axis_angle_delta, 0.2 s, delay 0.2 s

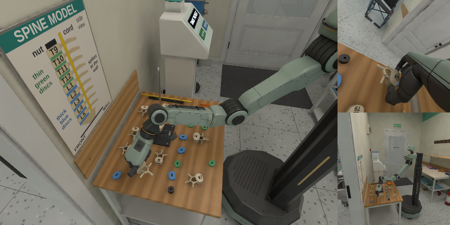R 532 630 82, 18 3 -98, -7 100 2, 30, tips 21 23 132, 21 90 133, 8 54 76, -14 51 68. Base. Camera 182 884 825, 42 -57 -71, -81 -59 -1

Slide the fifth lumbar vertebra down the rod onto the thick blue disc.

position: 0.1 0.2 0.2; rotation: 0.00 0.01 -1.00 17.7; gripper: 1.5; thumb: 0.1 0.7 -0.2; index: 0.1 -0.7 -0.2; middle: 0.0 0.0 0.0; ring: 0.0 0.0 0.0
base: 0.0 0.0 0.0
